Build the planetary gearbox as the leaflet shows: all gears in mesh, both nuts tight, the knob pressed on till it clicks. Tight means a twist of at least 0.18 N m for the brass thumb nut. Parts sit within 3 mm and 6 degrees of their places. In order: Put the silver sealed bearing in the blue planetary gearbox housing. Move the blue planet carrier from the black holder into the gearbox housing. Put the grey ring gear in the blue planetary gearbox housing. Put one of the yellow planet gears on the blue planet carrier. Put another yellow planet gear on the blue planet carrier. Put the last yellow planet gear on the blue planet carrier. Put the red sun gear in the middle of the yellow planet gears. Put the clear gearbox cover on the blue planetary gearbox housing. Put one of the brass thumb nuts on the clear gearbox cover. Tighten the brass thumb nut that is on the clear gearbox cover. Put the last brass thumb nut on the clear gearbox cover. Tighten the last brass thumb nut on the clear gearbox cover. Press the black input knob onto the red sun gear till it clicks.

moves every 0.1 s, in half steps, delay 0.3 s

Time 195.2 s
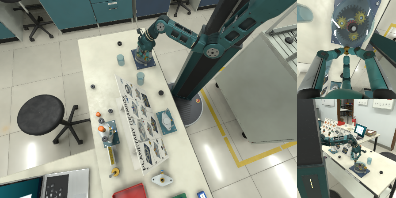C567 R507671396501600500598499519015t500485653i513507652m484509654e583615371

R498500500498384500500
R498500500498384500500
R500504500498404500500
R500512500500448498500
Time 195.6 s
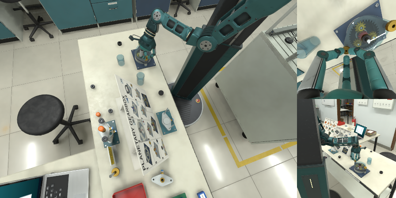C567 R507671396500600500552500585014t500485653i513507652m486508652e572610379

R500514500500506498500
R500510500500564498500
R502510500500602500500
R500508498500616500500i501501501
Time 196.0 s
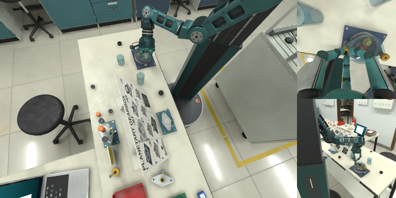C567 R507672396500600500502500600014t500485653i513507652m486508652e565607382

R500508498500618500500m501500501
R500508498500620500500
R500508498500618500500
R500508498502614500500
